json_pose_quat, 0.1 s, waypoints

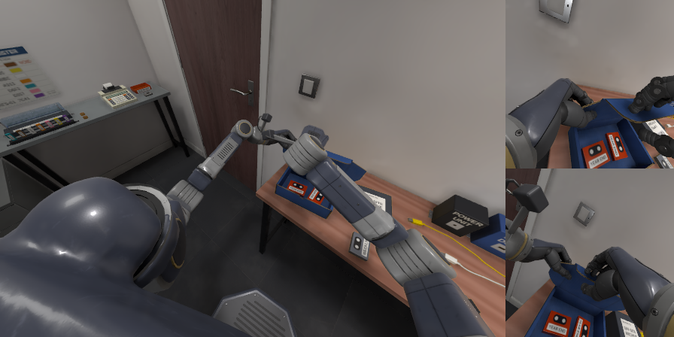R 568 122 223, 42 11 -90, 91 0 42, 21, tips 15 29 124, 21 64 126, 4 66 125, -12 65 121, -27 67 109. L 630 153 151, 0 -86 -51, -100 1 -1, 0, tips 15 -39 124, 20 -50 125, 5 -52 125, -13 -52 122, -28 -51 110. Base. Camera 100 42 601, 58 35 -74, 52 -86 0
{"right": {"position": [0.568, 0.122, 0.223], "rotation": [0.114, 0.680, 0.698, 0.192], "gripper": 0.021, "thumb": [0.015, 0.029, 0.124], "index": [0.021, 0.064, 0.126], "middle": [0.004, 0.066, 0.125], "ring": [-0.012, 0.065, 0.121], "little": [-0.027, 0.067, 0.109]}, "left": {"position": [0.630, 0.153, 0.151], "rotation": [0.349, 0.608, -0.619, 0.354], "gripper": 0.000, "thumb": [0.015, -0.039, 0.124], "index": [0.020, -0.050, 0.125], "middle": [0.005, -0.052, 0.125], "ring": [-0.013, -0.052, 0.122], "little": [-0.028, -0.051, 0.110]}, "base": [0.000, 0.000, 0.000]}

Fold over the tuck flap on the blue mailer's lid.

{"right": {"position": [0.575, 0.120, 0.183], "rotation": [0.173, 0.664, 0.684, 0.246], "gripper": 0.020, "thumb": [0.015, 0.029, 0.125], "middle": [0.004, 0.063, 0.124], "ring": [-0.012, 0.064, 0.122]}, "left": {"position": [0.632, 0.155, 0.152], "rotation": [0.352, 0.613, -0.612, 0.354], "thumb": [0.019, -0.072, 0.108], "index": [0.019, -0.035, 0.117], "middle": [0.005, -0.045, 0.121], "ring": [-0.012, -0.048, 0.120], "little": [-0.028, -0.049, 0.109]}}
